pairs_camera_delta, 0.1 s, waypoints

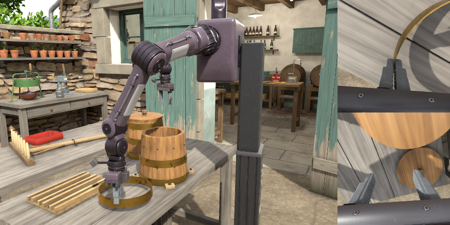R -20 -66 1795, 1 98 20, -70 -13 70, 64. L -196 332 1073, -1 99 10, 16 -10 98, 3. Base. Camera 594, -1 -98 -19

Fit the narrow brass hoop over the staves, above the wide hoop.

R: position x=+1 y=+0 z=+0 rotation rx=+0.0 ry=+0.0 rz=+0.1 | L: position x=-25 y=-123 z=+19 rotation rx=+0.6 ry=+7.1 rz=+1.3 grip=-2 | base forward=+0 left=+0 turn_left=+0.0
